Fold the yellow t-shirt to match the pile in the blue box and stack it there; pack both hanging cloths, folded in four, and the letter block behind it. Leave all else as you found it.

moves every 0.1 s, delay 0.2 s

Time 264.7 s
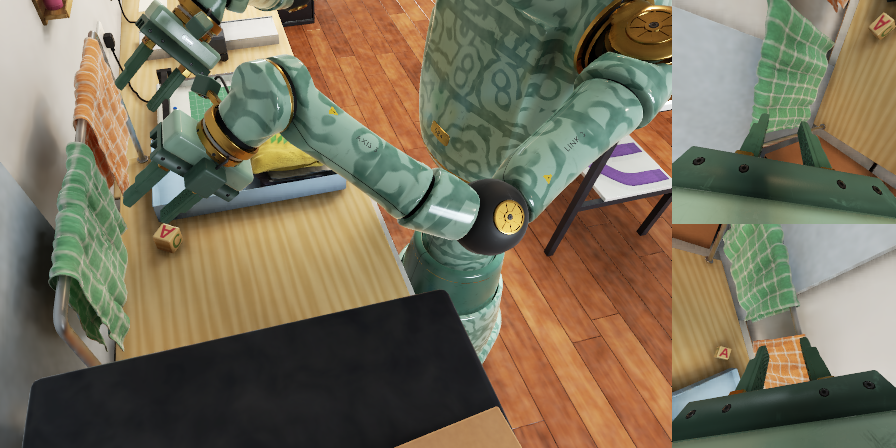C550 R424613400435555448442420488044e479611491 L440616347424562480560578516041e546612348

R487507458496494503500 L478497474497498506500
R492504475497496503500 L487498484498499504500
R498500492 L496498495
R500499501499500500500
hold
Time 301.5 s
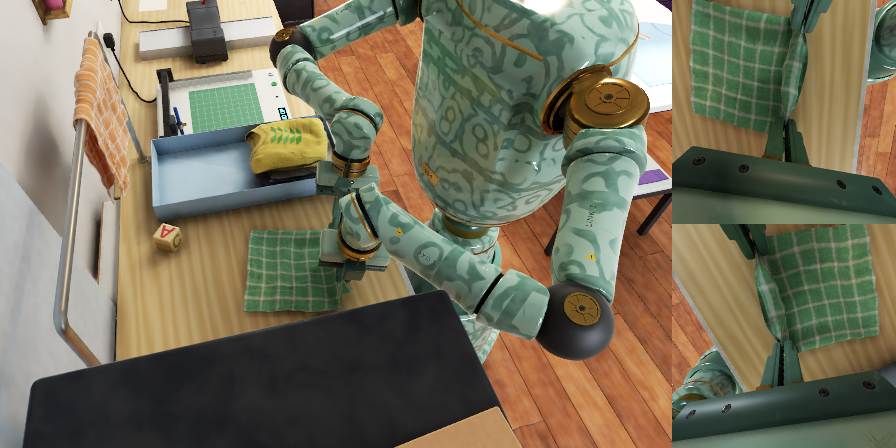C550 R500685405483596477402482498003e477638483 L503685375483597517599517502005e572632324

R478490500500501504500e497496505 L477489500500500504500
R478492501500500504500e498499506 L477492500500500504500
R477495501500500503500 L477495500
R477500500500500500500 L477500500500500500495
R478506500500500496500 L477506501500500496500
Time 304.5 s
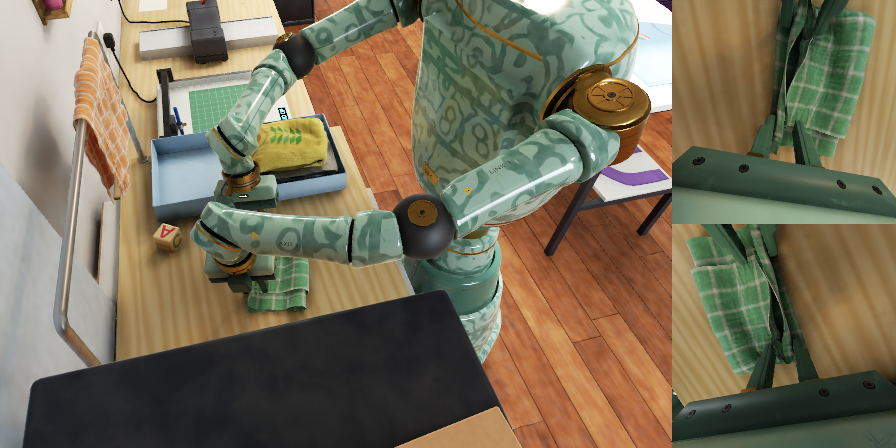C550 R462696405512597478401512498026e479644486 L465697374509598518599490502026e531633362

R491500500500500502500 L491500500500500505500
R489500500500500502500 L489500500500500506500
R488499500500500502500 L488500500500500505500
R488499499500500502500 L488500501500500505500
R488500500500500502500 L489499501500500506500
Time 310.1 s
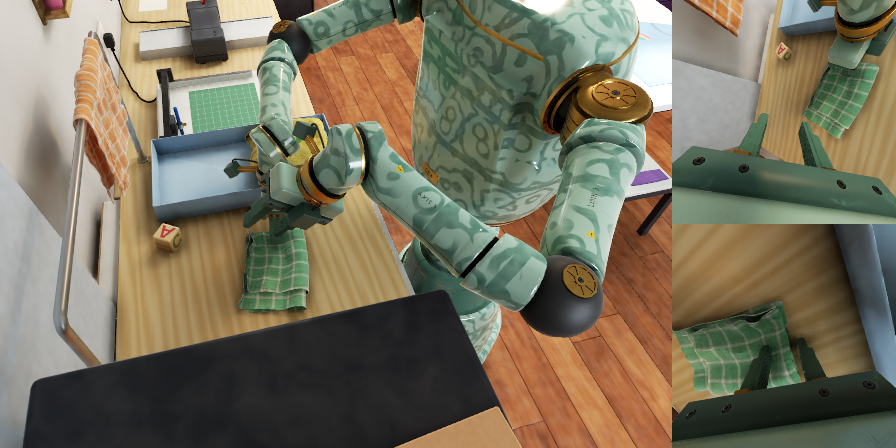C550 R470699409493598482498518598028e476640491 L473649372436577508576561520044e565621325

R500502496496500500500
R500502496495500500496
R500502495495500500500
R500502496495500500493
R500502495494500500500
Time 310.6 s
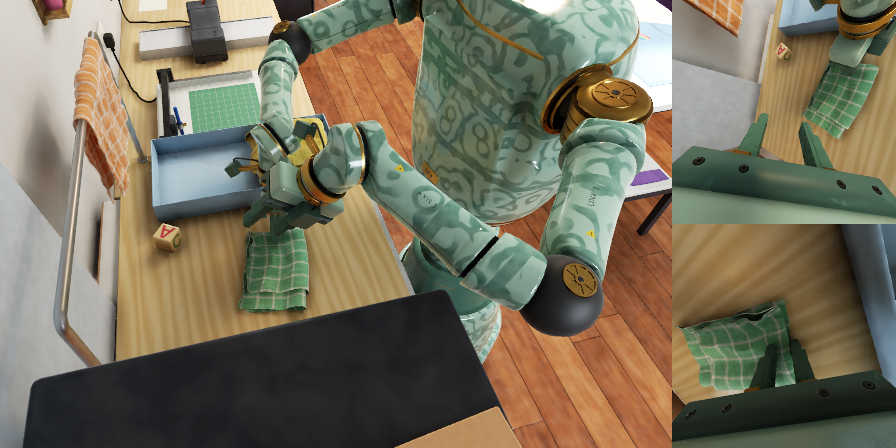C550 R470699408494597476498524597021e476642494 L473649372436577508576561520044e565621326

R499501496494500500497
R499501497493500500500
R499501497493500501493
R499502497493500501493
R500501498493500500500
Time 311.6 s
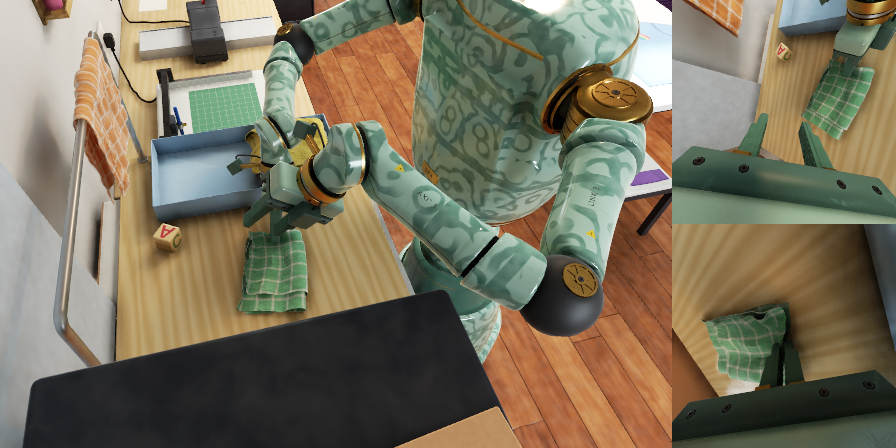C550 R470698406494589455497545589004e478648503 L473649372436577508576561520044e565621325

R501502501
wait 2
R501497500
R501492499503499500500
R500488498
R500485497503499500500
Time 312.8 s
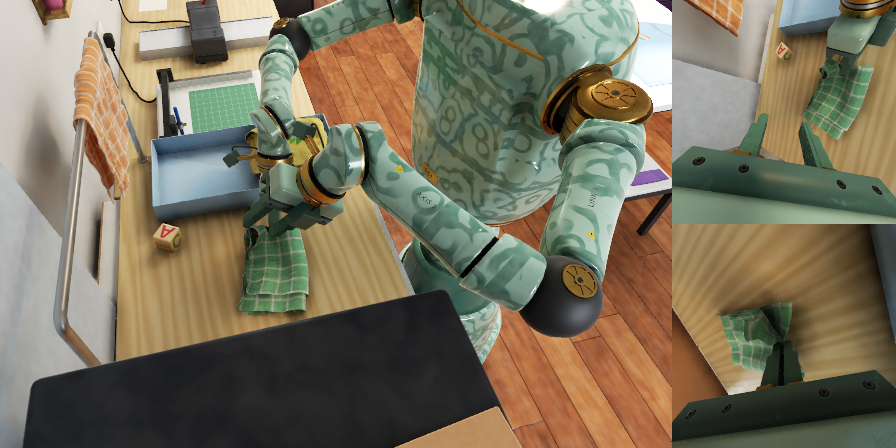C550 R470689403494591460496540592003e475640497 L472649372436577508576561520044e565621325

R499473490507498501500
R498471488507499501500
R498472488506499501500
R499482492
hold
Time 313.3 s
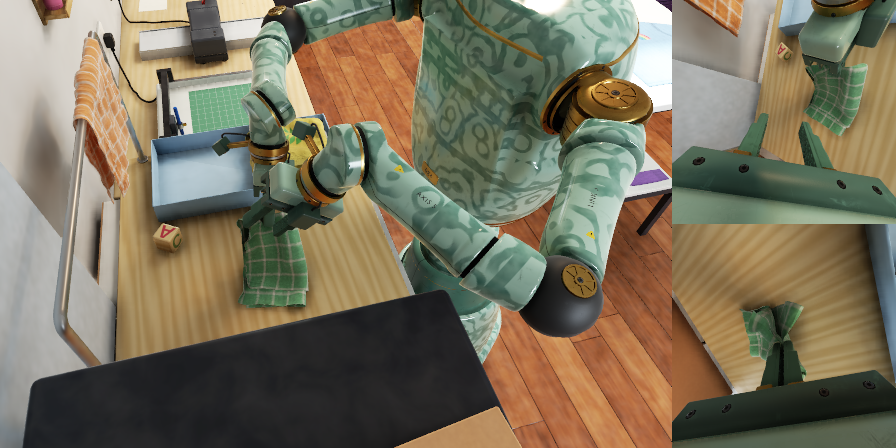C550 R470676398494595469493530595003e474630487 L472649371436577508576561520044e565621325

hold
hold
hold
hold
hold
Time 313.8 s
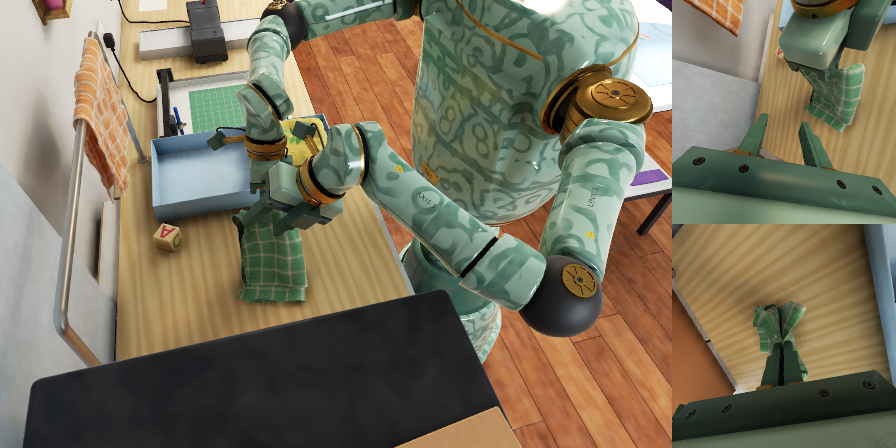C550 R469672396493596472492528596003e474626484 L472649371436577508576561520044e565621325

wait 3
R496489502501499501500
R492480503502498501500
R490478505502497501500
R490480507502497502500
R489483510503498502500
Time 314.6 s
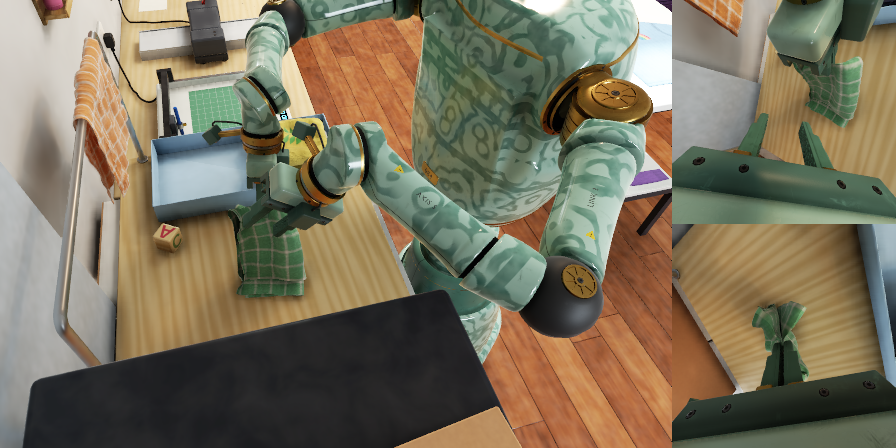C550 R467666397493596473490526596003e474622484 L472649371436577508576561520044e565621325

R488486511503498502500
R487490512502497501500
R486493514502497501500
R484497517501498501500
R483500519500498502500
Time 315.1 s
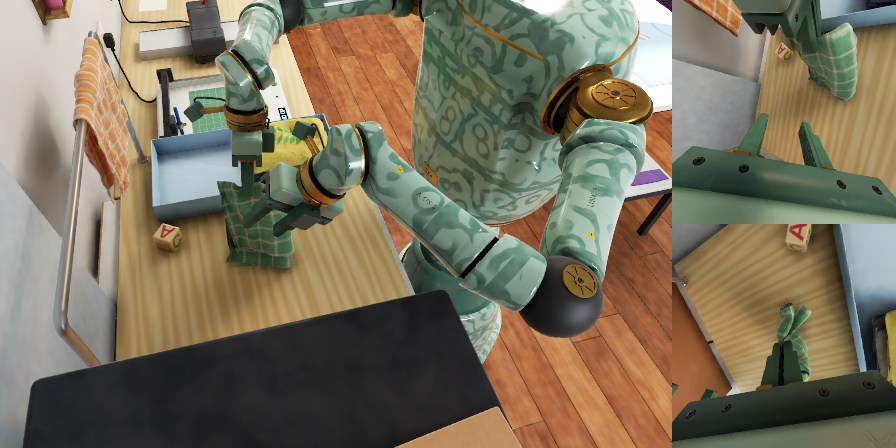C550 R460659403492597477484522596003e473617487 L472649371436577508576561520044e565621325

R481502523500498502500e497508520
R478502527500498501500
R478504530500498501500
R479504531500498501500
R482505530500498501500
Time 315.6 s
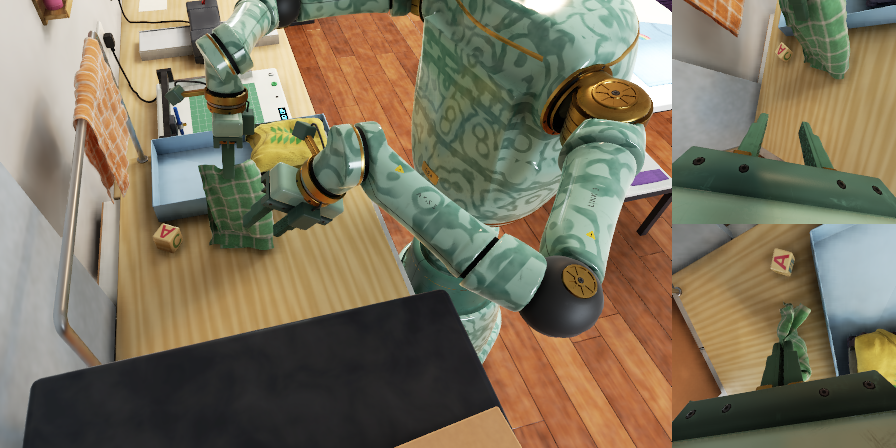C550 R449659415490597477480521596003e471620499 L472649371436577508576561520044e565621325

R485505528500498501500
R489507525
R491509523
R492512522499500501500
R493514521
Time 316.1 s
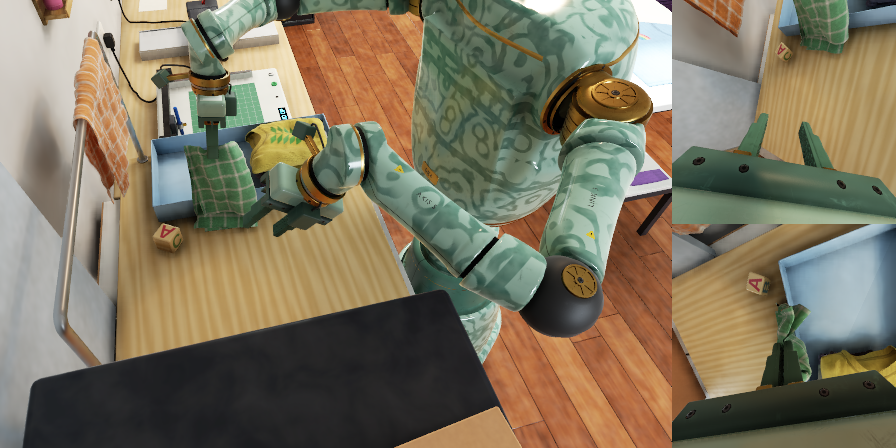C550 R441662429490597476477521595003e471623509 L472649371436577508576561520044e565621325

R494516520499499500500
R494518519
R494518518499500500500
R494518518499500501500
R495517519
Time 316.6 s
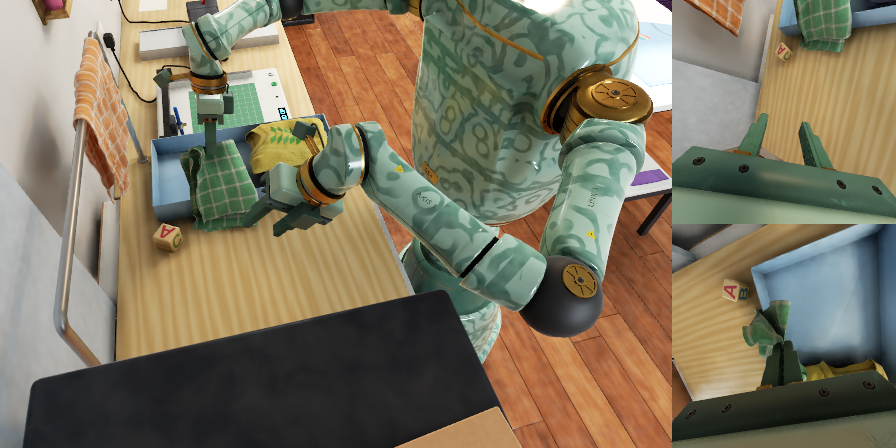C550 R437671440490596474476523594003e473628519 L472649371436577508576561520044e565621325

R496516518499500500500
R496515517
R496513517499500500500
R496512516
R496513516499500500500
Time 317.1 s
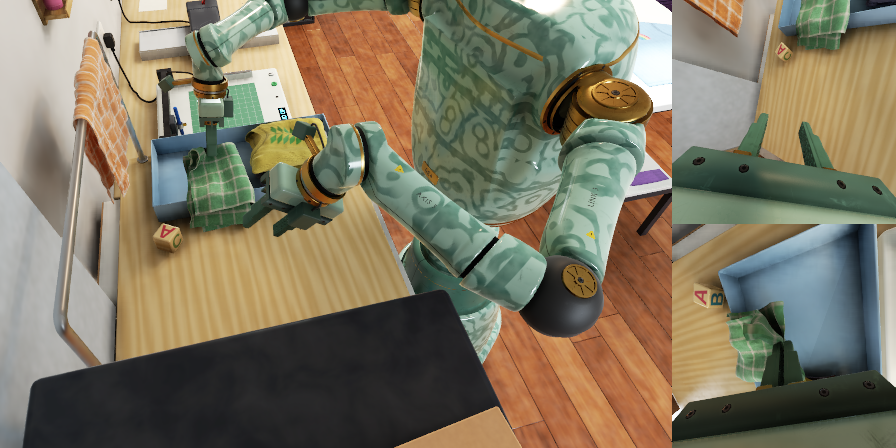C550 R434681451489596472476524594003e477634529 L472649371436577508576561520044e565621325

R497513515499500500500
R497512515499500500500
R497511515499500500500
R496510513499500500500
R498506508499500500500
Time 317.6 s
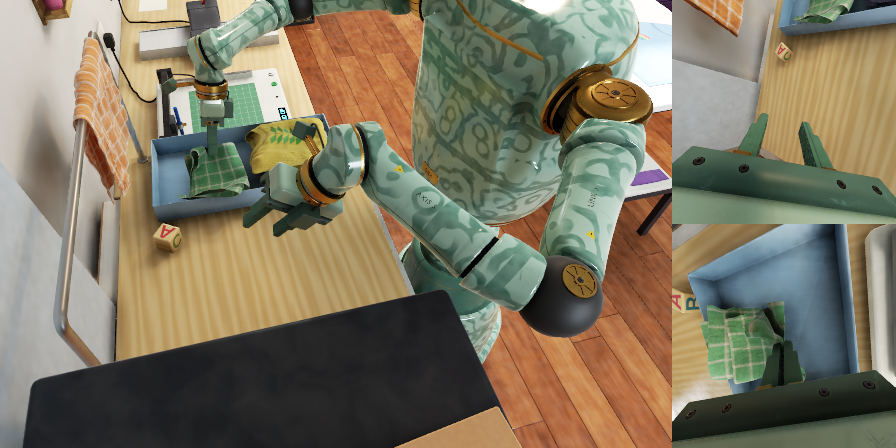C550 R432688459490595471476526593003e480636535 L472649371436577508576561520044e565621325

hold
R501500500
hold
hold
hold
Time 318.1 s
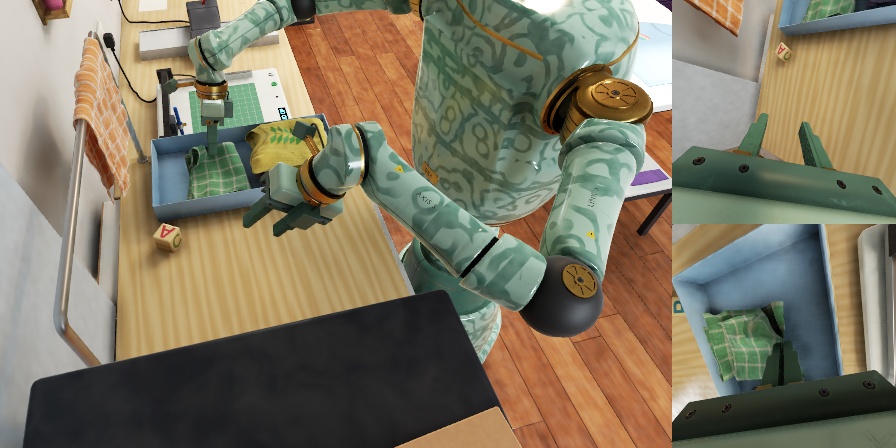C550 R431690462490595469476527593003e481637536 L472649371436577508576561520044e565621325

R500502504
R499504508500499499500
R498505509
R498504509500500499500
R498504509501500499500
R498505509
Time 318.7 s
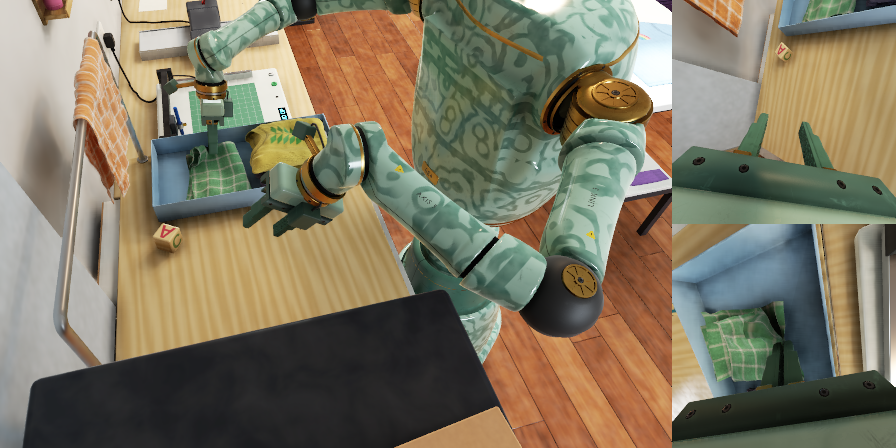C550 R430692465491595469475528593003e481637538 L472649372436577508576561520044e565621325

R498505509500500499500
R498504509500500499500
R499503506
hold
hold
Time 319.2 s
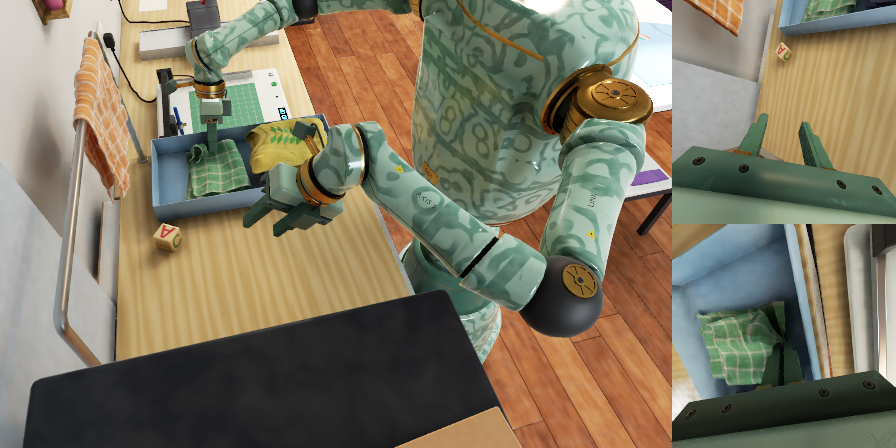C550 R429695470493595470476528593003e482638539 L472649371436577508576561520044e565621325

hold
hold
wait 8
R501499498500500500510
R501499496500500500513
R502499495
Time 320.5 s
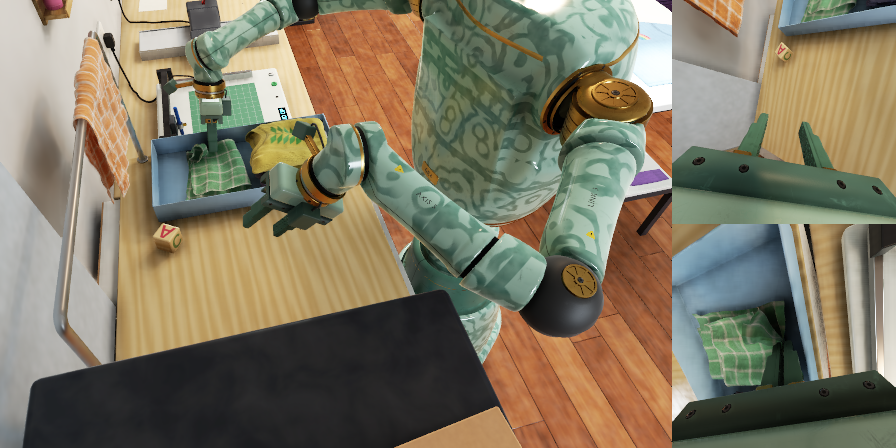C550 R429695470493595470476527593004e482638539 L472649371436577508576561520044e565621325

R502498496500500500508
R501498497
R501497498
R500494499500500501500
R500489500499500502504
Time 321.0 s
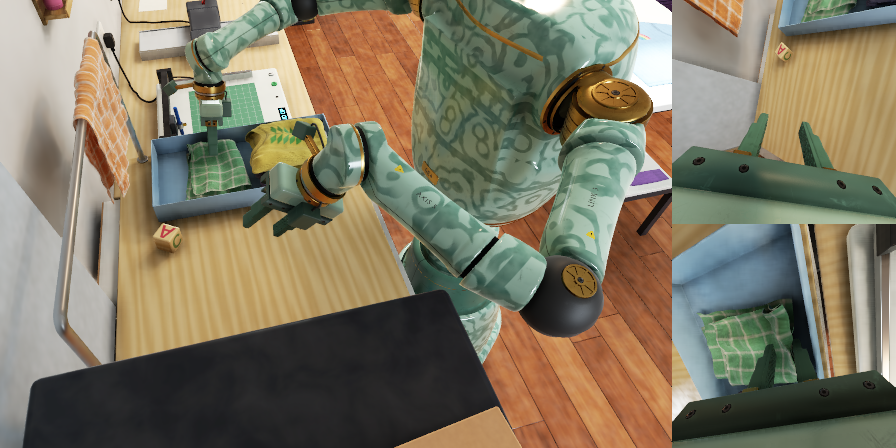C550 R429694468493595470476527593024e482638538 L472649371436577508576561520044e565621325

R500482501499501503500
R499475502499501503500
R499470503499501503500
R499470504
R499481502500500501500
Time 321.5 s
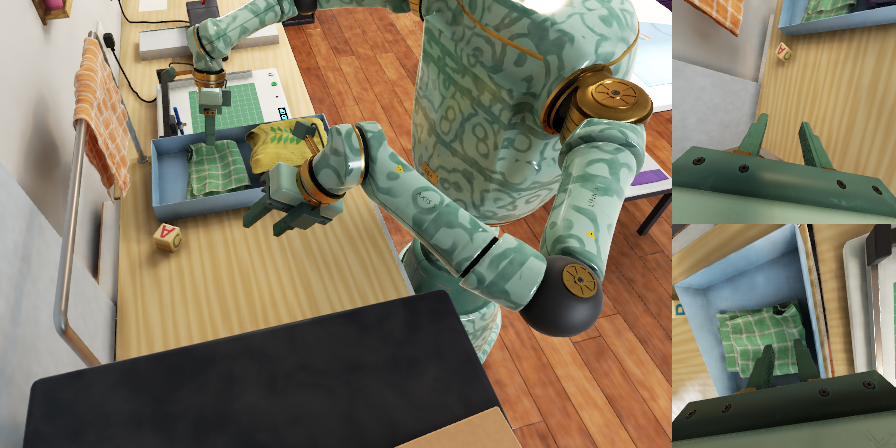C550 R429683468488594469476528593028e482634541 L472649371436577508576561520044e565621325

R500494501500500501503
hold
hold
hold
hold
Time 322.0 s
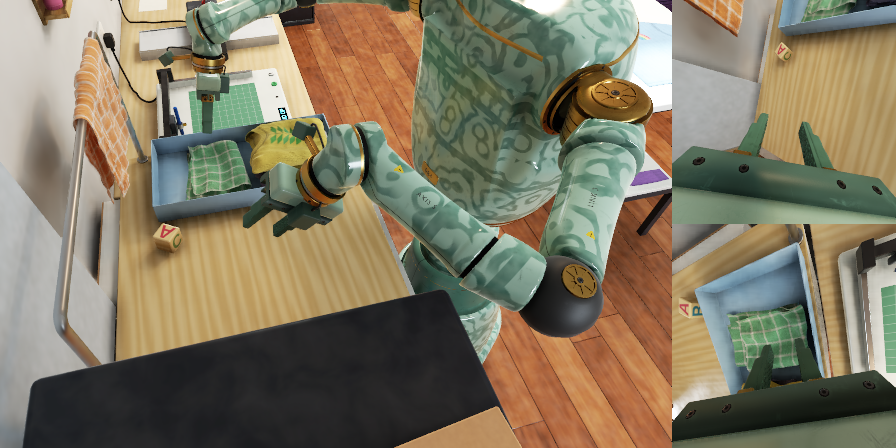C550 R429679469486594469476527593031e482632542 L472649371436577508576561520044e565621325

R503490499505495503500 L496489504500501502500
R505481498509490505503 L491479508500501503500
R505478497511488506500 L490476510500501503500
R504479497511488507500 L489476510500501503500
R504479497511488507500 L489476510501501503500
R504479498511488507504 L489477509501501504500
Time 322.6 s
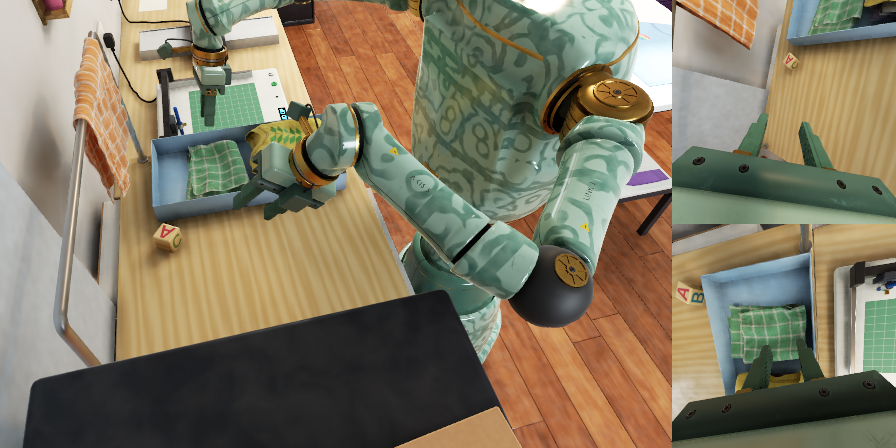C550 R430670468481596480459510590034e479627539 L468639375433574509574565519044e560617328

R503478497511488507500 L489478510500501504500
R502479497511488506500 L488479509500501503500
R501479497512488506500 L488480509500501503500
R501479497512488507504 L488481509500501504500
R501479497511488507500 L488482509500501504500
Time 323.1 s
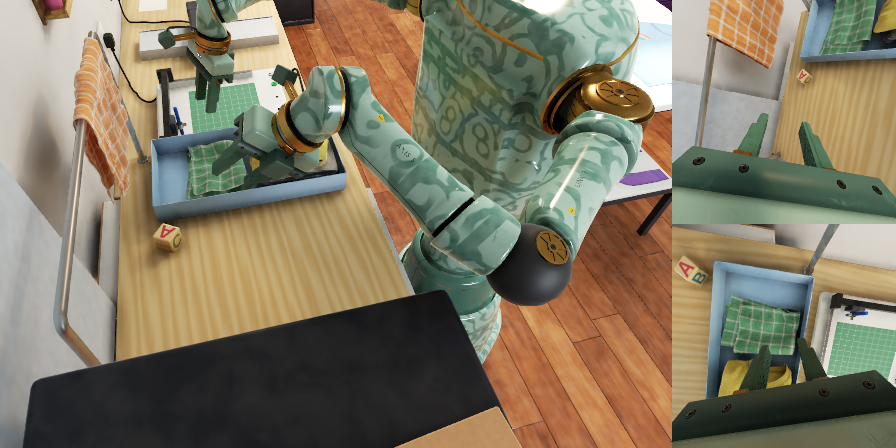C550 R432660467473596494441488580038e477622535 L462629380429570511571568518044e555614331

R501479497511488506500 L488483509501501504500
R501479498511488506500 L487485509501501504500
R500479497511488507504 L487487508500501503500
R500479497511488507500 L488489508500501503500
R500478497510488507500 L488491509500501504503
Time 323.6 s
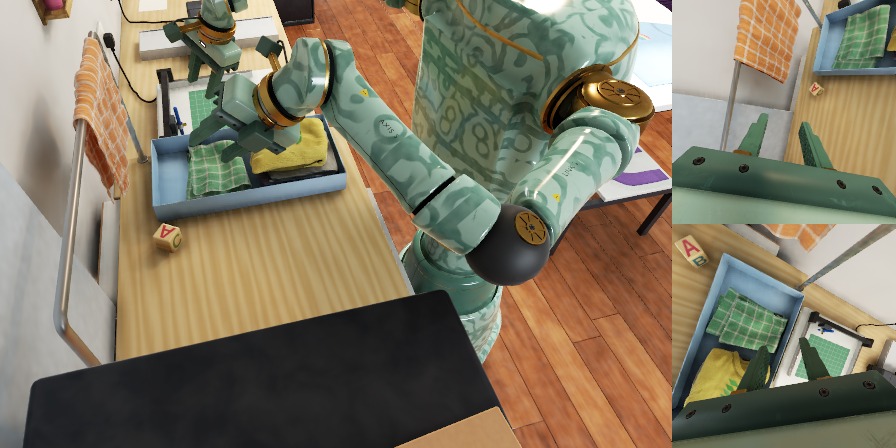C550 R432647465459591508427462557046e474614528 L454619385425565513566573517044e548610336

R499478496507488507500 L487494509500501504500
R497477495504488508500 L486496508501501504500
R495475494503487508500 L486497508501501503500
R494474493503487508500 L487498508500501503500
R493474493502487508500e499503497 L487498508
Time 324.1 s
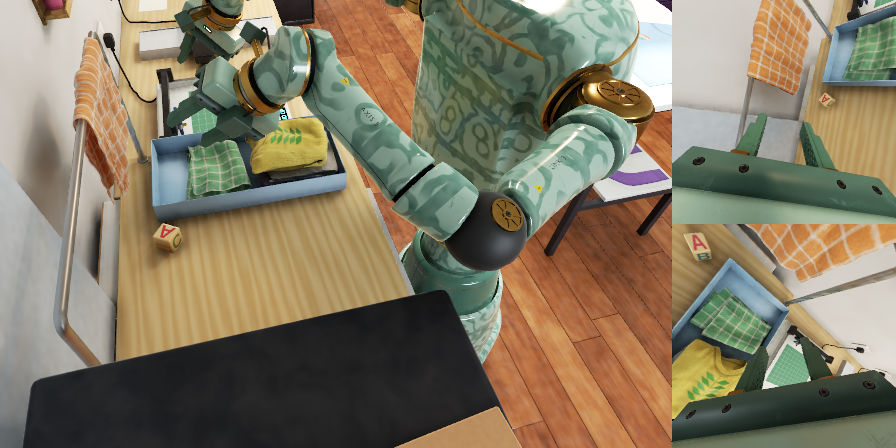C550 R430634462445583507423446533046e473610526 L446616389421560515562577517047e543610341

R492474493502487509500 L486499508500500502500
R490476493502487509500 L485499508500500503500
R489477492502487508500 L485499508499501503500
R488479492503487508500 L486498508500501503500
R488482492503487509500 L485498507500500503500
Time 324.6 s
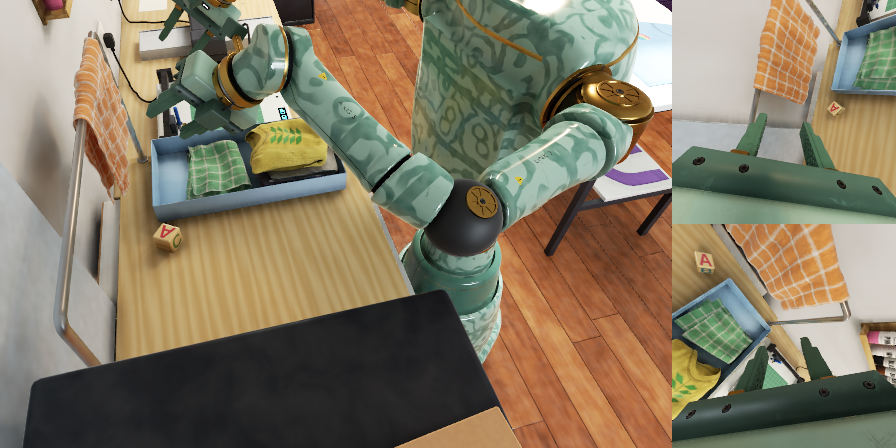C550 R425621458432573495427433511046e473612525 L438616394419557516559579515047e538611347

R488487492502487509500 L485499507500500503500
R488491493502487508500 L484499507
R488495495501491507500 L484499507500501502500
R487498495500495505500 L484499507499501503500
R486499494499496503500 L484499507500500503500
